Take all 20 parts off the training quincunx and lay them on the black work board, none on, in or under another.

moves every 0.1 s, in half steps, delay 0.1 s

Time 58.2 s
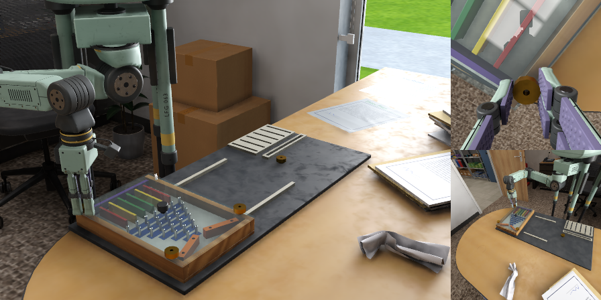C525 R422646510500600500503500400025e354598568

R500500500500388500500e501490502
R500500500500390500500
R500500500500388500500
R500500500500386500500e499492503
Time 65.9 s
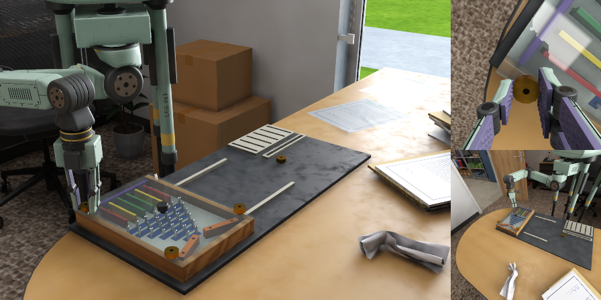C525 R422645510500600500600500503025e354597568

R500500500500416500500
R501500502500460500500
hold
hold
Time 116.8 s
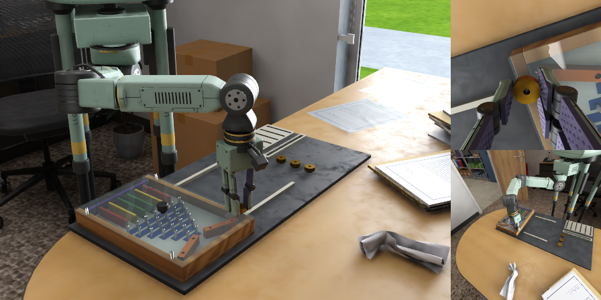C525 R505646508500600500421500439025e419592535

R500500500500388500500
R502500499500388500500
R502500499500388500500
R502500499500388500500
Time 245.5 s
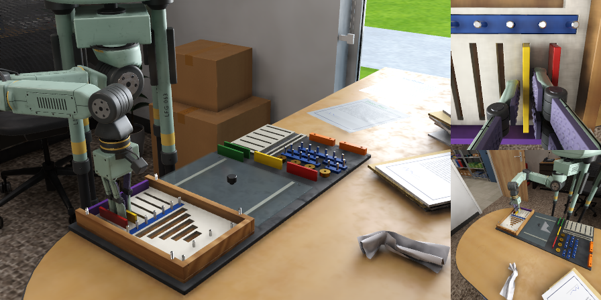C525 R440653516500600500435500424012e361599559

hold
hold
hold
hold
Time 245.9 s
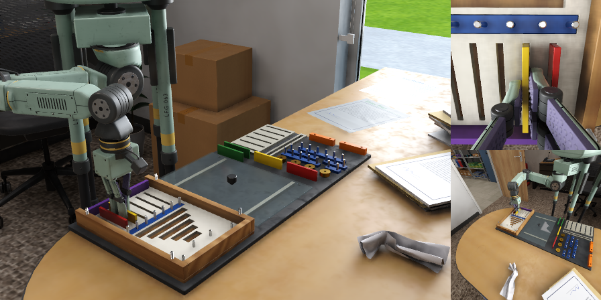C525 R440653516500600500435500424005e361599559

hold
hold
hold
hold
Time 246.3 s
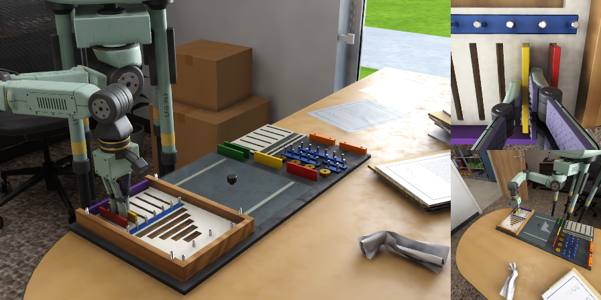C525 R440653516500600500435500424005e361599559

R500492500
R500482500
R500470500
R500458500
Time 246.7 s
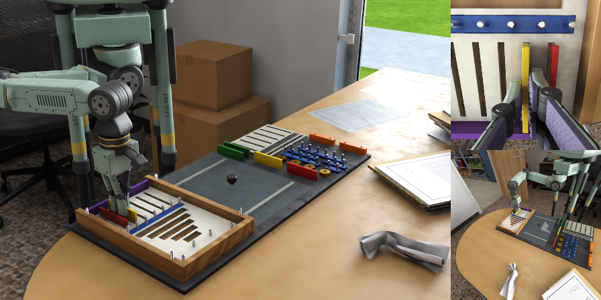C525 R440650516500600500435500424005e361598559

R500450500
R500446500
R500466500
R500490500
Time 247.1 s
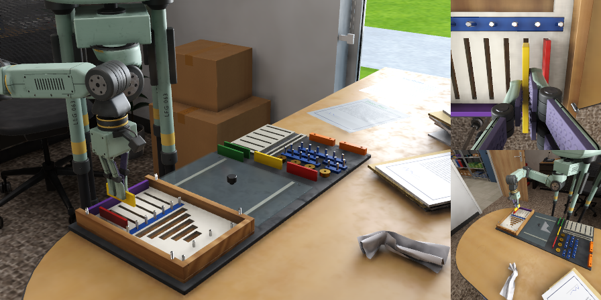C525 R440640516500600500435500424005e362593560

hold
hold
R521494516
R545488534
R572490556
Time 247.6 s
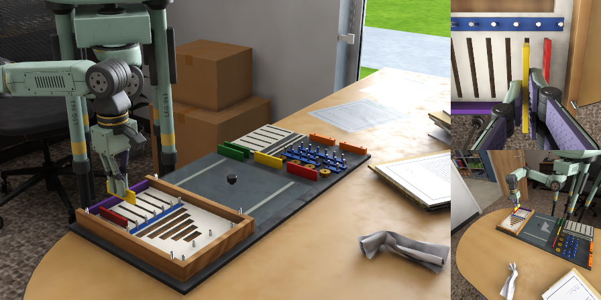C525 R441639517500600500435500424005e363591560

R588496569
R600498576
R602498577
R603500579
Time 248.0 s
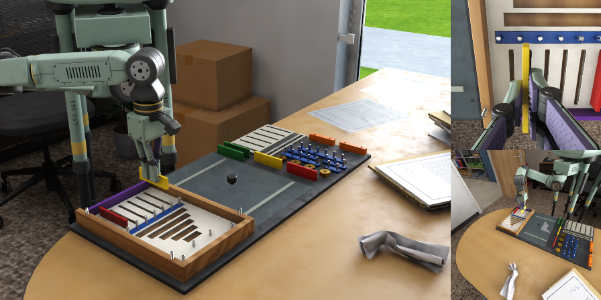C525 R460638532500600500435499424005e373586553

R604500581e589480458
R603500579e595480461
R603500579e603486463
R603500579e616510461
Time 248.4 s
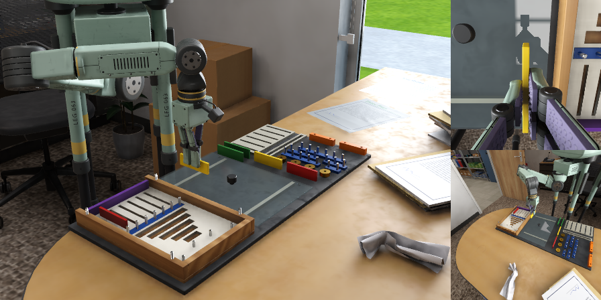C525 R482638549499600500435499424005e392581545

R603500579e621510469
R603502579e624496483
R603504579e628504490
R597520576e622528492
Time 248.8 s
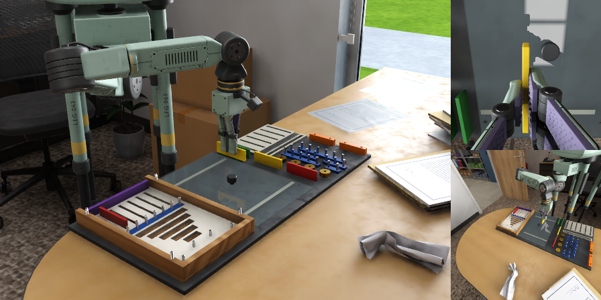C525 R504638567499600500435499424005e419580539

R585540567e608532500
R555560542
R523570516
R505558501
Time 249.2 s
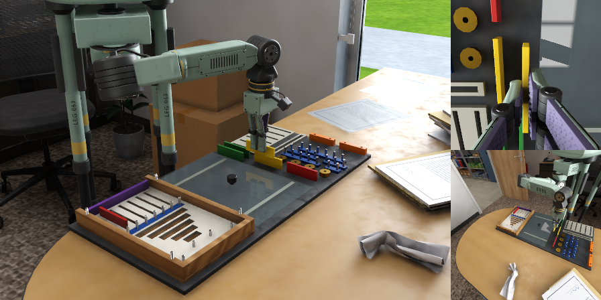C525 R521646581499600500435499424005e442586539

R501542497
R499520498
hold
hold
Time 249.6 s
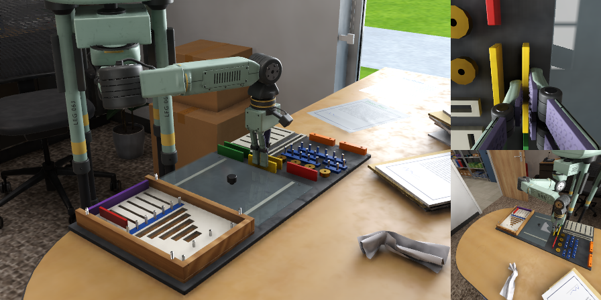C525 R522655581500600500435500424005e443590538

R500500500500500500514
R500500500500500500506
hold
hold
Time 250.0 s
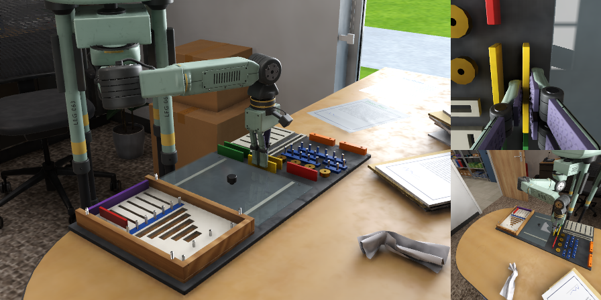C525 R522655581500600500435500424010e442590538

R500496500
R499474498
R494448494
R471432478
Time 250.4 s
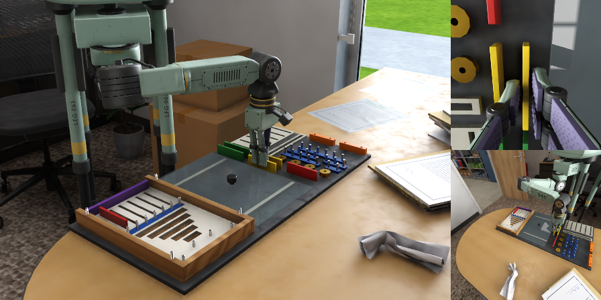C525 R522653581500600500435500424012e442589538

R444434456
R419458436
R405482423e383512494
R398496420e377524499
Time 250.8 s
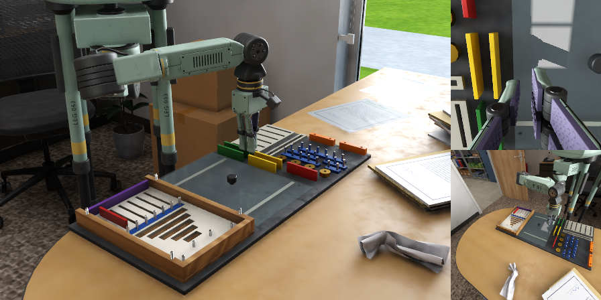C525 R511640572501600500435500424012e427584537

R398500420e380526509
R397502418
R397502418
R398502420
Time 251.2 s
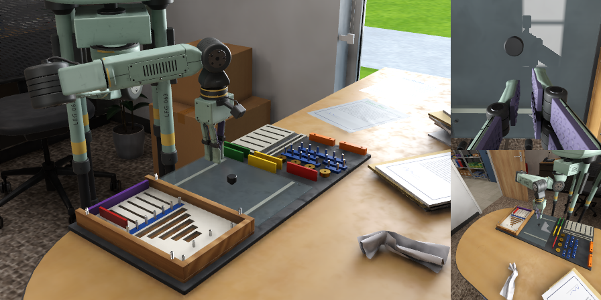C525 R489639554501600500435501424012e400590539

R401500421
R400500419e412496548
R397500418e420486553
R396500419
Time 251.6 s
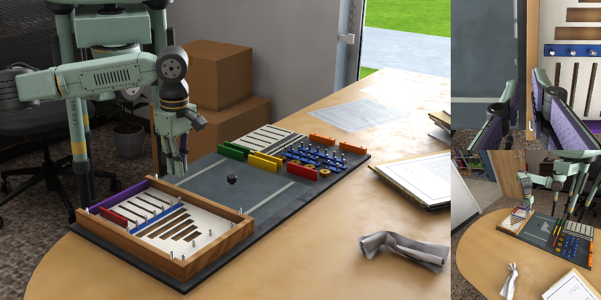C525 R468640537501600500435501424012e379593547

R401502421
R406504425
R415506433e464486537
R436512449e476476530
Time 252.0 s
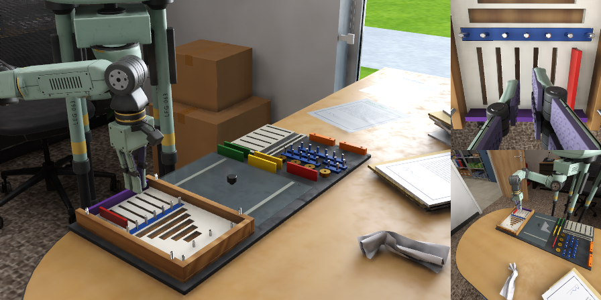C525 R446640520501600501435501424012e365595556

R456516463e486496515
R476514479
R492506493
R500500500
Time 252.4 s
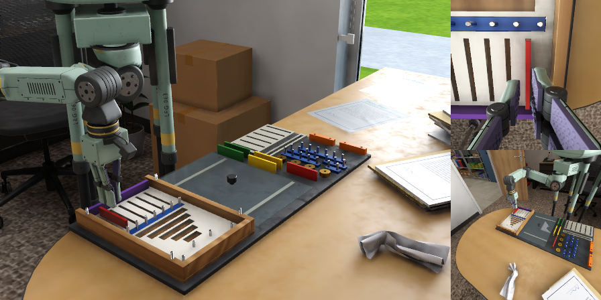C525 R436643511501600501435501424012e361593561

hold
hold
hold
R500516500
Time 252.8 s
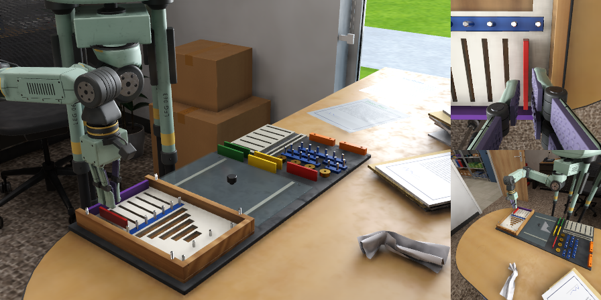C525 R436643511500600500435500424012e361593561

R500534500
R500540500
R500536500
R501528502
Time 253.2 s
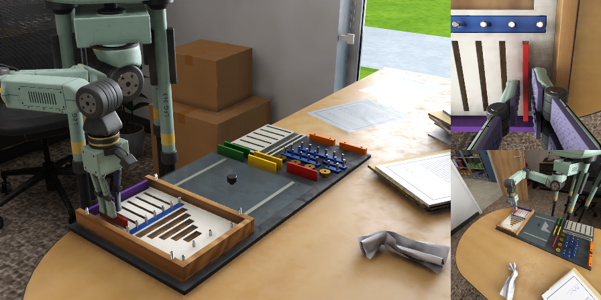C525 R436649511500600500435500424012e360596560

R500522500
hold
hold
R500500500
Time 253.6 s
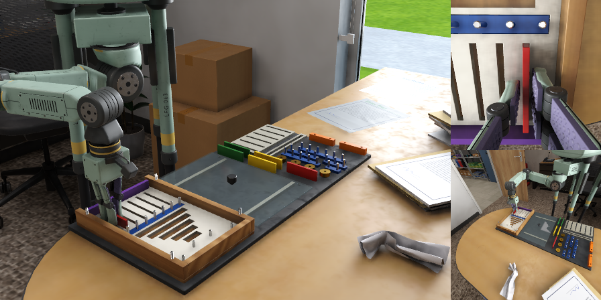C525 R436653511500600500435500424012e360598560

hold
R500500500500500500488
hold
hold
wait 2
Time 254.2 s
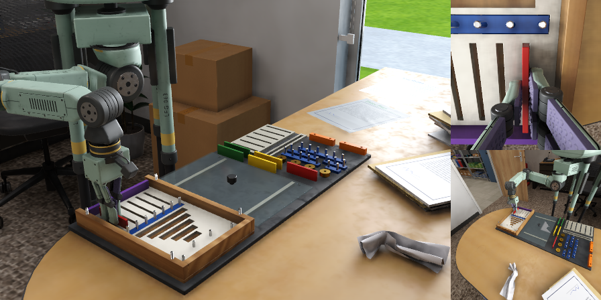C525 R436653511500600500435500424006e360598560

hold
hold
hold
hold
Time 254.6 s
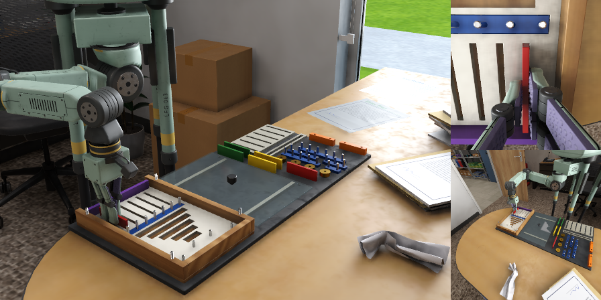C525 R436653511500600500435500424005e360598560

R500492500
R500482500
R500470500
R500458500
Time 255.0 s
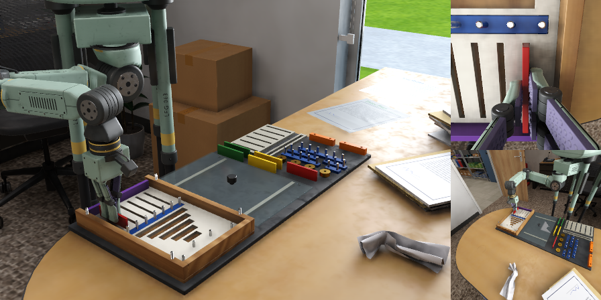C525 R436651511500600500435500424005e360597560

R500448500
R500448500
R500468500
hold
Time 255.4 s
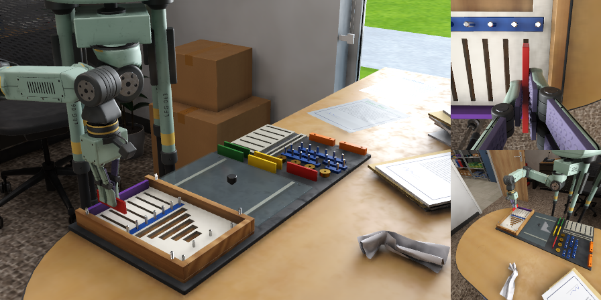C525 R436641511500600500435500424005e361592561

hold
R500500500
R504498502
R523494512
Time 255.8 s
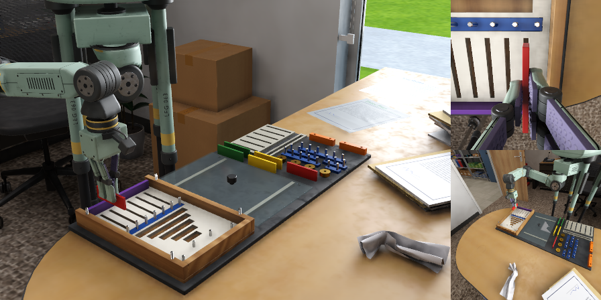C525 R436639511500600500435500424005e361591561

R551490524
R579490537
R601494548
R612498553
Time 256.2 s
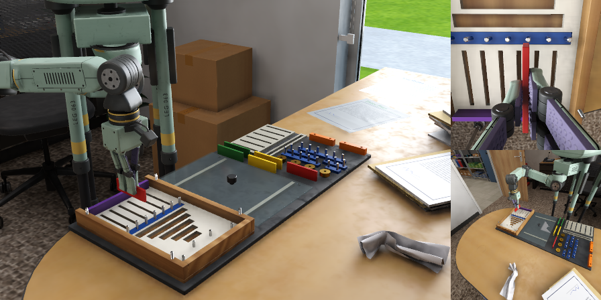C525 R449638517500600500435500424005e366589557

R617500555
R618500556
R618500556
R618500556e600486461
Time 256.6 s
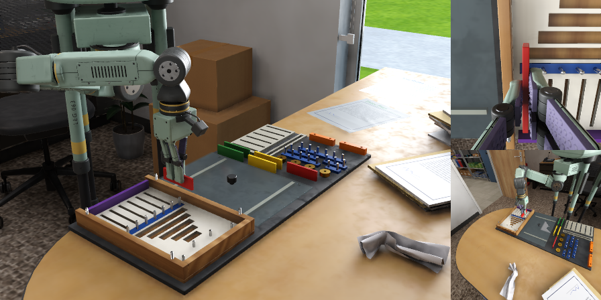C525 R474638530499600500435500424005e383584547

R621500557e608492463
R617500555
R617498555
R618500556
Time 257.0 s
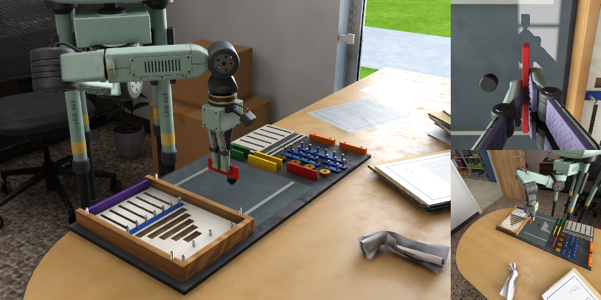C525 R499638542499600500435500424005e406581540

R619500558
R617500555
R616504553
R611520551
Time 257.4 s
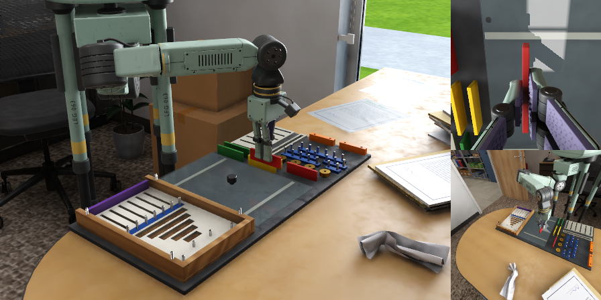C525 R525638555499600500435500424005e433579540

R595540544
R563560528
R528572512
R505562501
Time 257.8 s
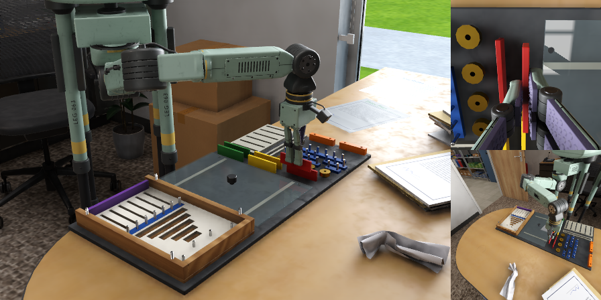C525 R542648563499600500435500424005e454583543

R499540498
R498520497
hold
hold
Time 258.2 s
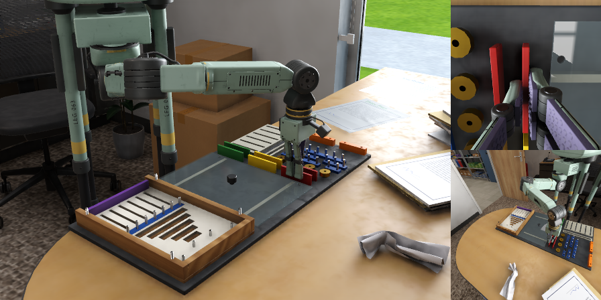C525 R543655564500600500435500424005e455587542

R500502500500500500514
R500502500500500500506
hold
hold
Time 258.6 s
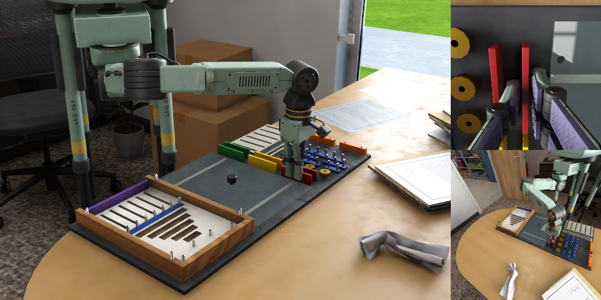C525 R543655563500600500435500424012e455587542

R500494500
R499472498
R494446497500502500500
R468432481498512501500
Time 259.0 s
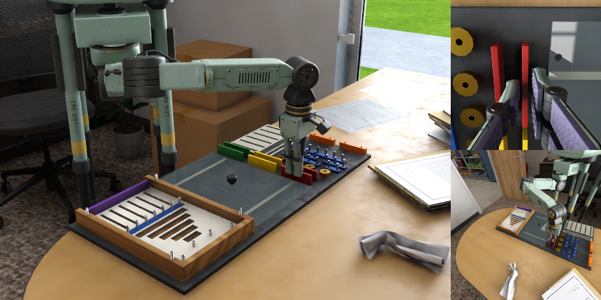C525 R542651563500600500435500424012e454586542

R438434464500526500500e436484486
R410456448500546500500e407504475
R395482438501564502500e391500480
R386496434501572502500
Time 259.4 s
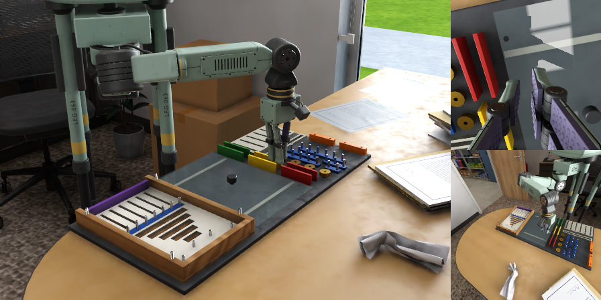C525 R528640555501600500418500443012e441582540

R388500438501572502500e386492499
R388502438501572502500e388518498
R390502437501572502500e390518506
R389500435501572502500e395502519
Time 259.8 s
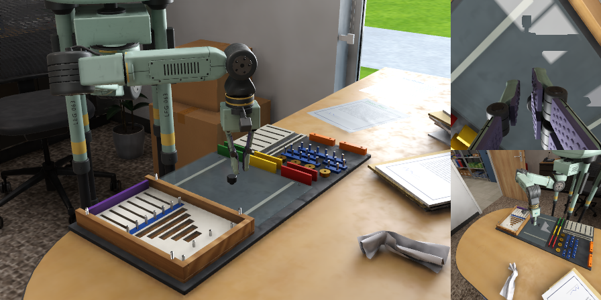C525 R504640541501600500400501493012e416582538

R386500434501574502500
R390500437501570502500
R389502435501568502500
R396502440498554501500
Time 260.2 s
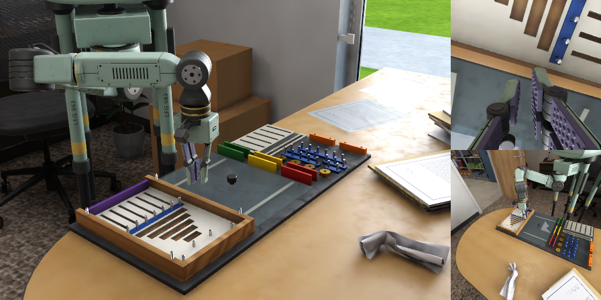C525 R479640526500600500411500546012e393582544

R408506449498536501500
R428512459501518502500
R448518470
R475514485
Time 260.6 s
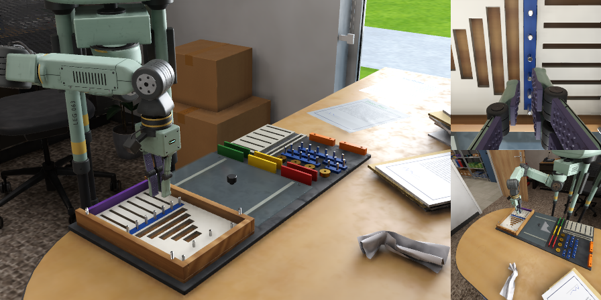C525 R461641516500600501424500565012e379582551

hold
R500500500
hold
R500502500
R500516500
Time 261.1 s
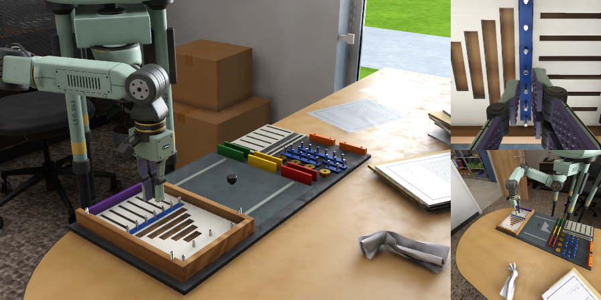C525 R459643515500600500424500565012e377583551

R500532500
R500540500
R501536502e494524494
R501528502
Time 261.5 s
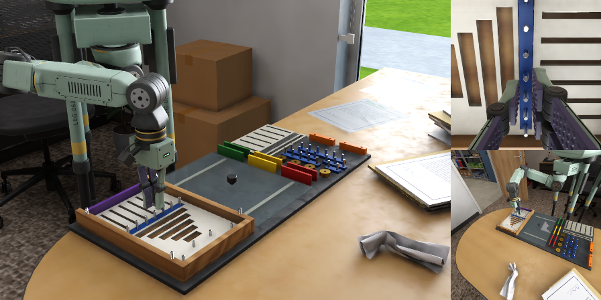C525 R459648515500600500424500565012e377585551

R500522500
R500512500
hold
hold
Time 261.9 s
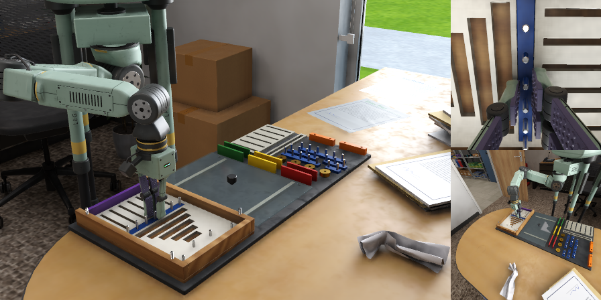C525 R459653515500600500424500565012e376588550

R499500498500500500488
hold
R500500500
hold
hold
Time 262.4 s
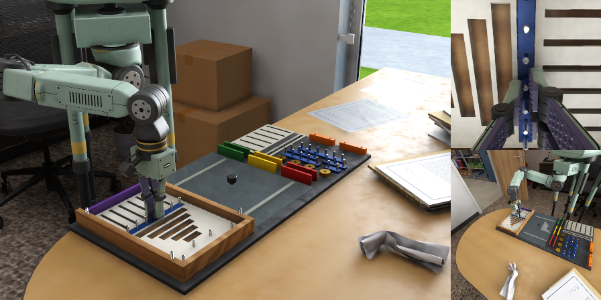C525 R459653515500600500424500565006e376589550

hold
hold
hold
R500498500
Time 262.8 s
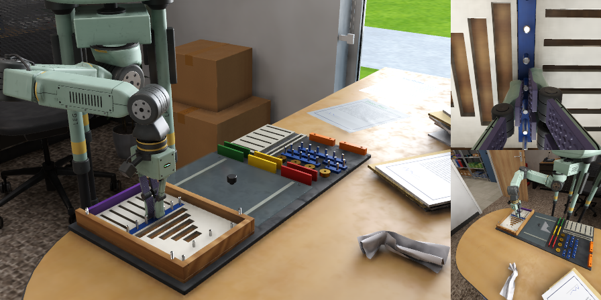C525 R459653515500600500423500564005e376589550

R500492500
R500482500
R500468500
R500458500
